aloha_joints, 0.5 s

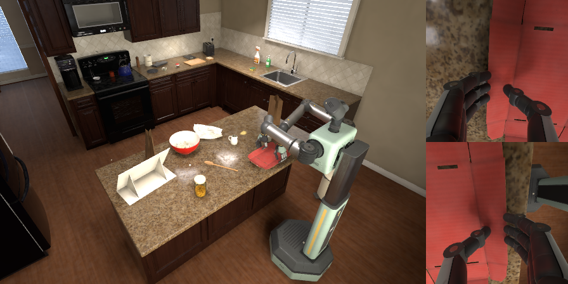R joints 98 10 -113 108 -66 4 6, 408 -6 947, -6 0 -100, -100 -2 6, 21, tips 0 -20 145, 23 19 147, 0 19 147, -23 19 147. L joints 94 0 -113 63 -69 10 156, 614 -8 951, 6 0 -100, -100 -1 -6, 21, tips 0 20 145, 23 -19 147, 0 -19 147, -23 -19 147. Torso joints 820. Base. Camera -490 1450 2303, 63 -51 -59, -63 -78 0
[1.635, -0.006, -1.978, 1.102, -1.201, 0.178, 2.720, 0.16, 0.000, 0.020, 0.145, 0.023, -0.019, 0.147, 0.000, -0.019, 0.147, -0.023, -0.019, 0.147, 1.707, 0.168, -1.980, 1.886, -1.158, 0.069, 0.107, 0.17, 0.000, -0.020, 0.145, 0.023, 0.019, 0.147, 0.000, 0.019, 0.147, -0.023, 0.019, 0.147, 0.820, 0.000, 0.000, 0.000]

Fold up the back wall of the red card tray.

[1.642, -0.042, -1.977, 1.015, -1.270, 0.308, 2.654, 0.07, 0.000, 0.019, 0.145, 0.023, -0.007, 0.142, 0.000, -0.007, 0.142, -0.023, -0.007, 0.143, 1.745, 0.168, -1.971, 1.940, -1.174, -0.019, 0.165, 0.06, 0.000, -0.020, 0.145, 0.023, 0.005, 0.142, 0.000, 0.005, 0.142, -0.023, 0.007, 0.143, 0.820, 0.000, 0.000, 0.000]
